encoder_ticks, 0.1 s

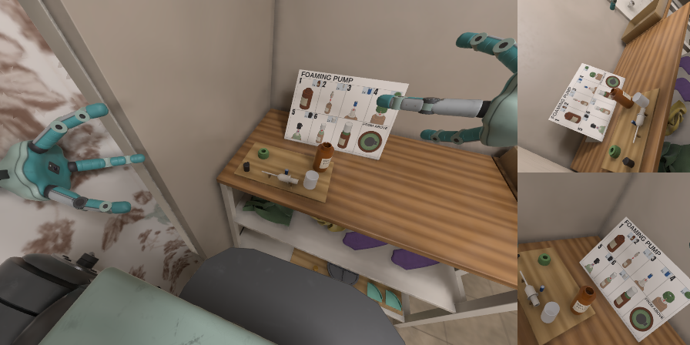R joints 85 55 -45 140 -137 80 -61, 466 -122 1228, 74 60 -29, 62 -79 -4, 142, tips 0 -82 147, 71 41 147, -71 41 147. L joints 4 39 77 138 -85 114 -153, 237 322 1148, 60 -79 -7, -76 -55 -35, 142, tips 0 82 147, 71 -41 147, -71 -41 147. Torso joints 333. Base. Head 20 47. Camera 98 28 1367, 64 23 -73, 34 -94 0
3010,2675,1539,3641,494,2957,1359,142,0,-82,147,71,41,147,-71,41,147,2093,2488,2928,3619,1081,3347,305,142,0,82,147,71,-41,147,-71,-41,147,333,0,0,2048,2276,2583

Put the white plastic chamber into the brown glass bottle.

3007,2677,1540,3640,496,2954,1358,142,0,-82,147,71,41,147,-71,41,147,2094,2488,2926,3621,1081,3345,308,142,0,82,147,71,-41,147,-71,-41,147,333,1,-3,2049,2276,2583
